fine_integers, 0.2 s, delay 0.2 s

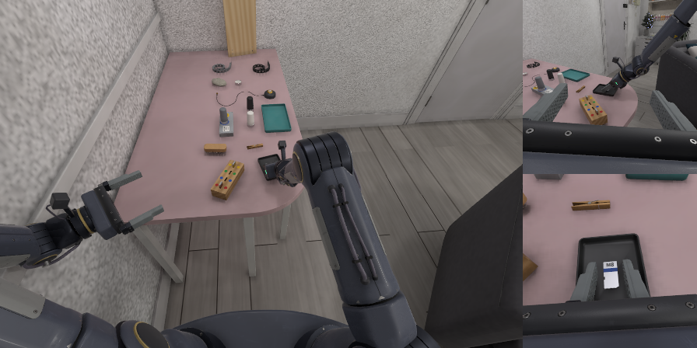R 713 -57 21, 74 23 -63, 30 -95 0, 34. L 408 272 259, 62 -78 -7, -78 -61 -14, 110. Camera 51 0 736, 65 -1 -76, -2 -100 0
71289,-5659,2062,-26913,-4075,-12829,3353,40771,27213,25903,17304,-9814,17226,11000

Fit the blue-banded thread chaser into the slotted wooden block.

71288,-5650,2044,-26897,-4066,-12832,0,40778,27228,25894,17304,-9828,17234,11000
